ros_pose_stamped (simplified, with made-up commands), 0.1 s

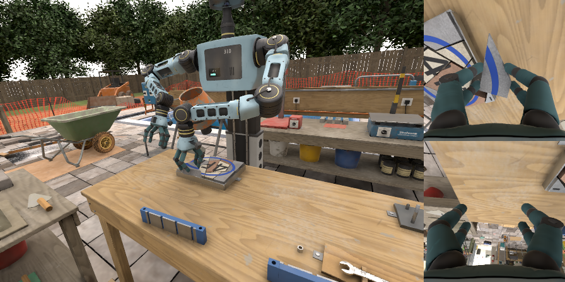R 357 -276 151, 43 -5 -90, -6 99 -9, 89, tips 18 -53 131, 19 52 131, -19 53 131, -19 -53 131. L 417 1 105, 0 0 -100, 94 -35 0, 29, tips 19 22 129, 19 -23 130, -19 -32 131, -19 34 131. Base. Camera 943 489 458, -77 -54 -33, -55 83 -7
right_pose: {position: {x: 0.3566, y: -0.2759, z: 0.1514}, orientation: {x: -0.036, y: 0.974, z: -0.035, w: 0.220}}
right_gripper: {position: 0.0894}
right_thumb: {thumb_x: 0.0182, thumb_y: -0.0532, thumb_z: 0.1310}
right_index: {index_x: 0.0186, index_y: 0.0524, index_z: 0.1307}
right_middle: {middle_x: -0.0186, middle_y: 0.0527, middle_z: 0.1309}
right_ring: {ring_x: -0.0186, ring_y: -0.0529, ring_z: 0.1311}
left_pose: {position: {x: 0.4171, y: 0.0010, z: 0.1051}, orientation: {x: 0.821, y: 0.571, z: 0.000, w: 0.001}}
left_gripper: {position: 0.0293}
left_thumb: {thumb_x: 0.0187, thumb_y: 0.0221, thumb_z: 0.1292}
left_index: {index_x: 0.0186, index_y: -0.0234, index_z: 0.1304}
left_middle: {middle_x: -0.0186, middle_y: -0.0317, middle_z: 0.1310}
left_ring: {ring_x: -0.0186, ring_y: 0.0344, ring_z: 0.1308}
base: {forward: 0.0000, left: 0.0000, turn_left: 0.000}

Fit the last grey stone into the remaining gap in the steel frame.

right_pose: {position: {x: 0.3748, y: -0.3196, z: 0.1607}, orientation: {x: -0.036, y: 0.973, z: -0.070, w: 0.218}}
right_gripper: {position: 0.0902}
right_thumb: {thumb_x: 0.0182, thumb_y: -0.0535, thumb_z: 0.1310}
right_index: {index_x: 0.0186, index_y: 0.0529, index_z: 0.1306}
right_middle: {middle_x: -0.0186, middle_y: 0.0532, middle_z: 0.1309}
right_ring: {ring_x: -0.0186, ring_y: -0.0534, ring_z: 0.1310}
left_pose: {position: {x: 0.3697, y: -0.0338, z: 0.0996}, orientation: {x: 0.840, y: 0.543, z: -0.005, w: 0.002}}
left_gripper: {position: 0.0147}
left_thumb: {thumb_x: 0.0182, thumb_y: -0.0025, thumb_z: 0.1182}
left_index: {index_x: 0.0186, index_y: 0.0186, index_z: 0.1057}
left_middle: {middle_x: -0.0186, middle_y: 0.0152, middle_z: 0.1080}
left_ring: {ring_x: -0.0186, ring_y: -0.0163, ring_z: 0.1059}
base: {forward: 0.0002, left: 0.0000, turn_left: 0.000}
